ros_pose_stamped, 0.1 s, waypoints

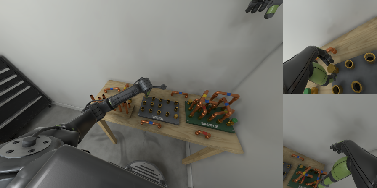R 551 -182 522, 0 0 -100, 100 -4 0, 96, tips 15 -12 123, 21 106 124, 4 106 125, -13 107 122, -28 104 102. L 551 139 36, 0 0 -100, -96 -29 0, 29, tips 15 -25 124, 24 -69 125, 7 -69 125, -10 -40 66, -21 -39 60. Base. Camera 99 25 558, 64 22 -74, 32 -95 0
right_pose: {position: {x: 0.5514, y: -0.1820, z: 0.5219}, orientation: {x: -0.720, y: -0.694, z: 0.002, w: 0.001}}
right_gripper: {position: 0.0960}
right_thumb: {thumb_x: 0.0150, thumb_y: -0.0120, thumb_z: 0.1231}
right_index: {index_x: 0.0211, index_y: 0.1056, index_z: 0.1242}
right_middle: {middle_x: 0.0040, middle_y: 0.1063, middle_z: 0.1253}
right_ring: {ring_x: -0.0125, ring_y: 0.1067, ring_z: 0.1216}
right_little: {little_x: -0.0282, little_y: 0.1044, little_z: 0.1022}
left_pose: {position: {x: 0.5513, y: 0.1389, z: 0.0360}, orientation: {x: -0.804, y: 0.595, z: 0.001, w: 0.001}}
left_gripper: {position: 0.0289}
left_thumb: {thumb_x: 0.0148, thumb_y: -0.0249, thumb_z: 0.1244}
left_index: {index_x: 0.0236, index_y: -0.0691, index_z: 0.1252}
left_middle: {middle_x: 0.0065, middle_y: -0.0686, middle_z: 0.1253}
left_ring: {ring_x: -0.0099, ring_y: -0.0401, ring_z: 0.0664}
left_little: {little_x: -0.0215, little_y: -0.0392, little_z: 0.0598}
base: {forward: 0.0000, left: 0.0000, turn_left: 0.000}

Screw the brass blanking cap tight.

right_pose: {position: {x: 0.5516, y: -0.1823, z: 0.5218}, orientation: {x: -0.720, y: -0.694, z: 0.003, w: 0.000}}
left_pose: {position: {x: 0.5516, y: 0.1395, z: 0.0361}, orientation: {x: -0.803, y: 0.596, z: 0.002, w: 0.001}}
left_gripper: {position: 0.0186}
left_thumb: {thumb_x: 0.0149, thumb_y: -0.0301, thumb_z: 0.1244}
left_index: {index_x: 0.0236, index_y: -0.0630, index_z: 0.1252}
left_middle: {middle_x: 0.0065, middle_y: -0.0624, middle_z: 0.1252}
left_little: {little_x: -0.0211, little_y: -0.0391, little_z: 0.0591}
base: {forward: 0.0000, left: -0.0002, turn_left: 0.000}
